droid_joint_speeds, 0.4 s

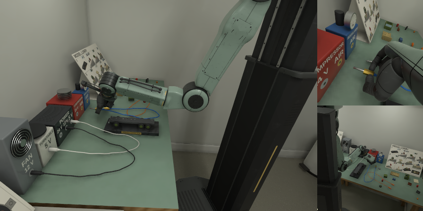R joints 21 12 88 -37 -80 95, 562 -313 792, 32 -11 -94, -32 -95 0, 4, tips 22 39 128, 25 69 130, 8 54 76, -13 52 67. Torso joints 660. Base. Camera 524 531 1263, -28 -85 -46, -96 27 9

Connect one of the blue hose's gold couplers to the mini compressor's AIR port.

[0.00, 0.05, -0.07, 0.00, 0.00, 0.01, 1.00, 0.000, 0.000, 0.000, 0.000, 0.000, 0.000, 0.000, 0.000, 0.000, 0.000, 0.000, 0.003, 0.000, 0.000, 0.000, 0.000]
